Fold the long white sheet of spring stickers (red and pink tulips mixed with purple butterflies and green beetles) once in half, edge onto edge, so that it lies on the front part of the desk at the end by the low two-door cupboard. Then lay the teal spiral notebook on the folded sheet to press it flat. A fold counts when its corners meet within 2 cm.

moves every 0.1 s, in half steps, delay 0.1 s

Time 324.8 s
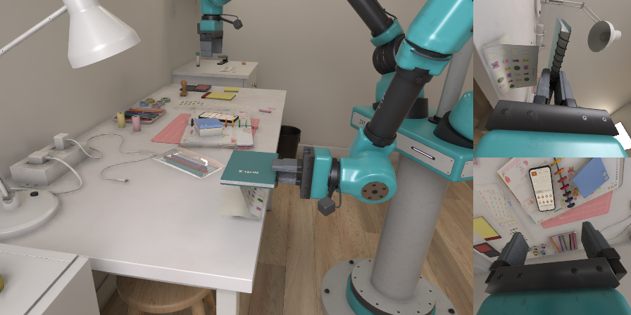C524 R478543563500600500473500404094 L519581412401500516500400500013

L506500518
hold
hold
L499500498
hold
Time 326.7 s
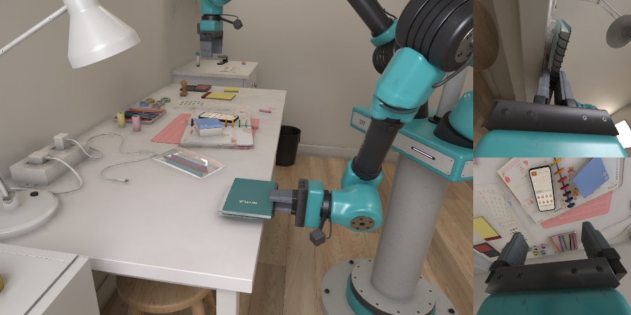C524 R478543563500600500473500404094 L520604417402500517500400500013

L500510500
L500504500
L500502500
L500502500499500498500
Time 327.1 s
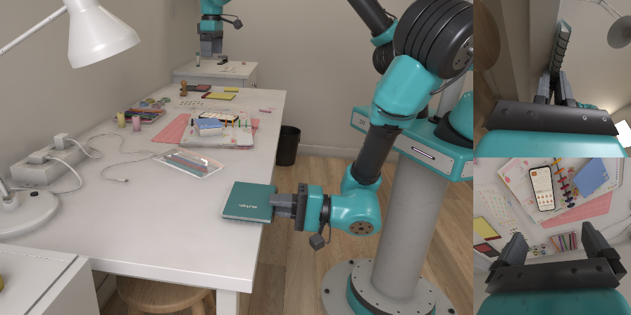C524 R478543563500600500473500404094 L519606417402499517501400499013

hold
L500500500500500500500
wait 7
L500500500500500500517
hold
hold
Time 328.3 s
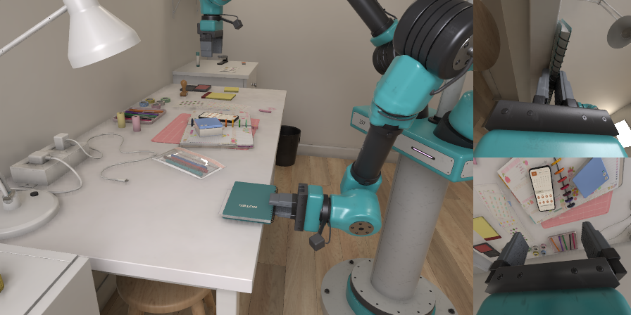C524 R478543563500600500473500404094 L520606417402499517501400499019

hold
hold
L509500498499500498500
L522502496
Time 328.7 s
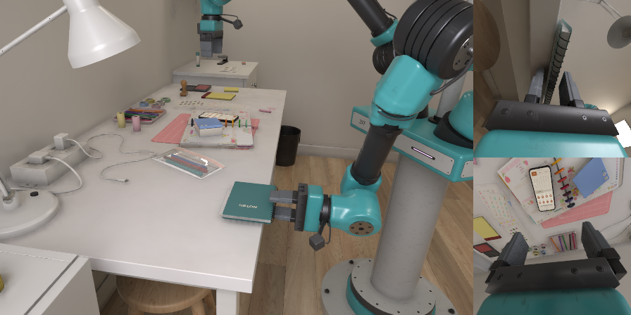C524 R478543563500600500473500404094 L520606417402499517501400500030

L529494496498500494500
L529484496497500490500
L513476498498500487500
L491476502498500487500
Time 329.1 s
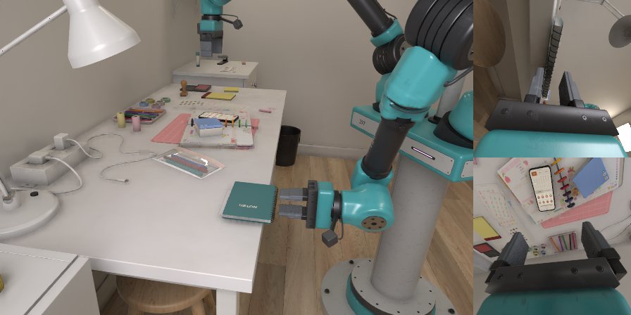C524 R478543563500600500473500404094 L526604416402505517495400501030

L475484504497500490500
L469494506
L466498505
L465500506
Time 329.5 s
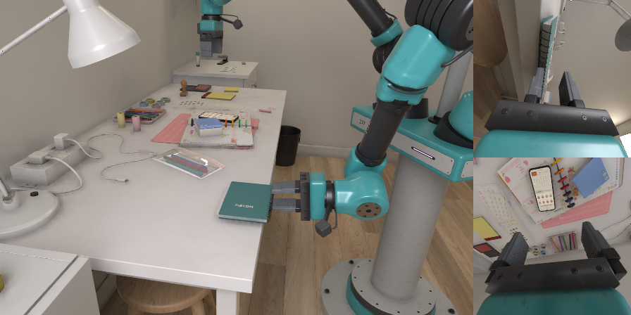C524 R478543563500600500473500404094 L520601417402512517489401503030

L472500503
L481500504
L490500503
L496500501
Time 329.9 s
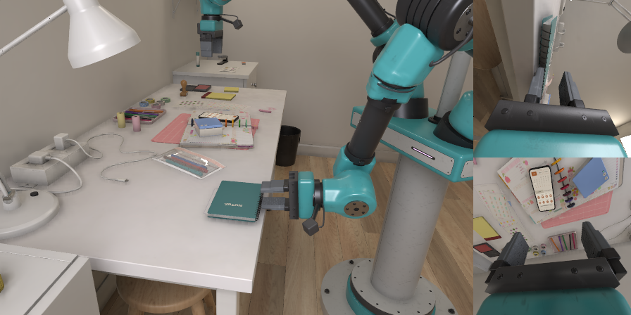C524 R478543563500600500473500404094 L515601418402511517489401503030

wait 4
L501500502
hold
hold
L503500500
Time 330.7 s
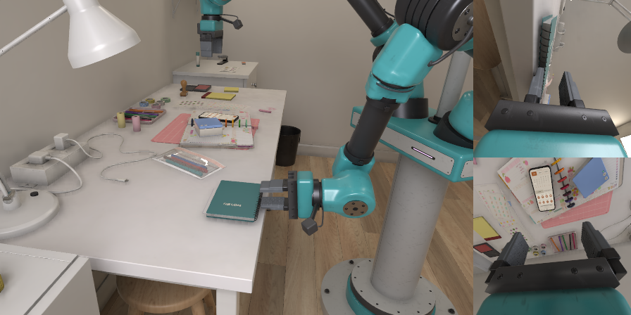C524 R478543563500600500473500404094 L515601418402511517489401503030

L518496497501500502500
L536488491
L554466489
L566442488501498502500
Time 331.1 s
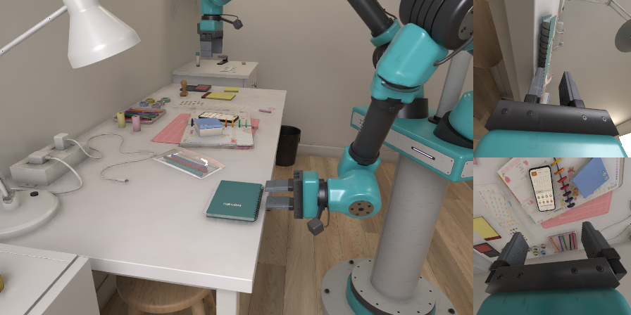C524 R478543563500600500473500404094 L519600418402511517489401502030

L562426489
L551420492
L535436494
L520460497
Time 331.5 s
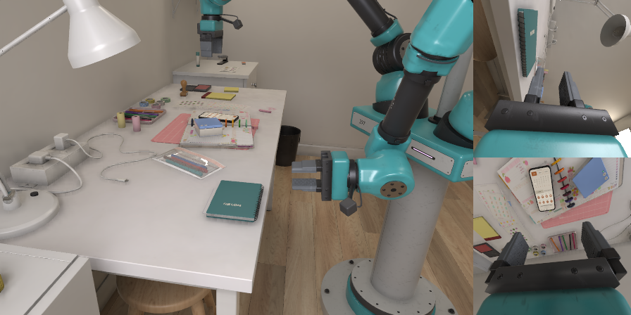C524 R478543563500600500473500404094 L532585415402510516490401502030

L509482498
hold
L500500500
hold
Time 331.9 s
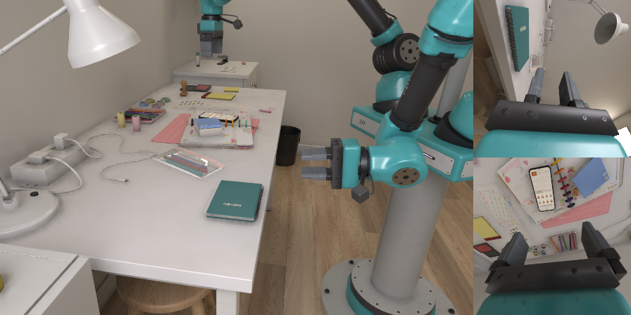C524 R478543563500600500473500404094 L535579415402510516490401502030

hold
hold
hold
hold
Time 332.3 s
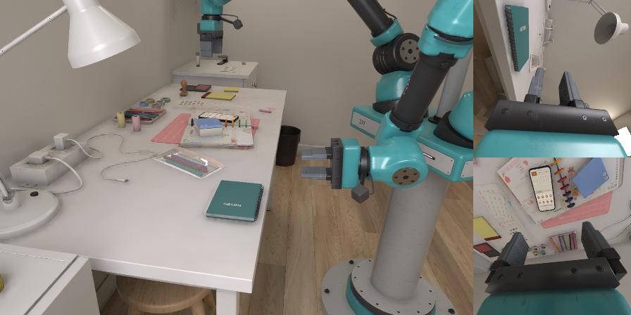C524 R478543563500600500473500404094 L535579415402510516490400502030

hold
hold
hold
hold
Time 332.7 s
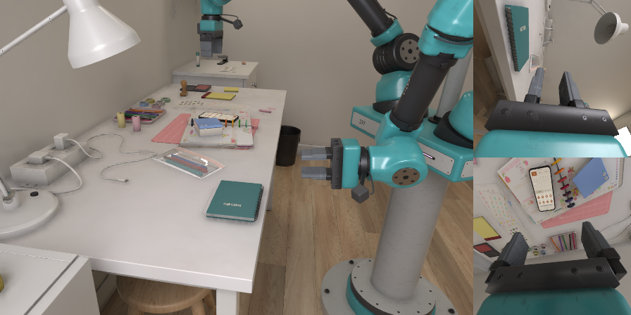C524 R478543563500600500473500404094 L535579415402510516490400502030

done
